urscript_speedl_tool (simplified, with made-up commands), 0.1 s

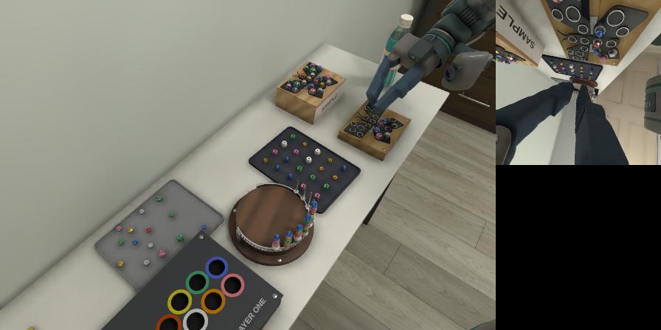R 265 459 527, -70 52 -50, 57 -2 -82, 10. Base. Camera 565, 0 78 63, 100 0 0

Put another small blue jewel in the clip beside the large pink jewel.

speedl(in_tool([-0.109, -0.012, 0.175, -0.20, 0.00, 0.00]), a=5)
rq_move(226)
set_base([0.000, 0.000, 0.00])
